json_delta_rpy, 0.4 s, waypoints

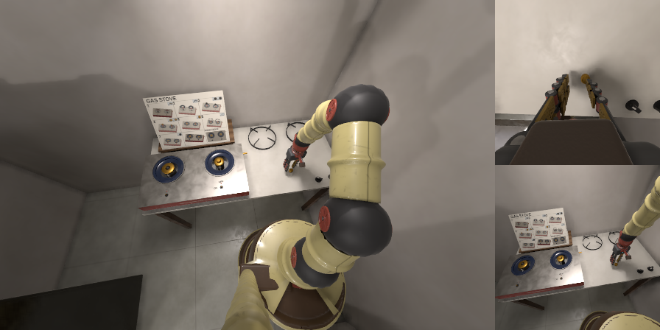R 527 -55 66, 1 1 -100, 25 -97 -1, 37. Base. Camera 44 192 956, 48 1 -88, 3 -100 0

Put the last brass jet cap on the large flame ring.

{"arm": {"position": {"x": 0.4, "y": -21.0, "z": -6.9}, "rotation": {"roll": -0.7, "pitch": 0.0, "yaw": 0.0}}, "base": {"forward": -0.1, "left": 0.2, "turn_left": 0.0}}
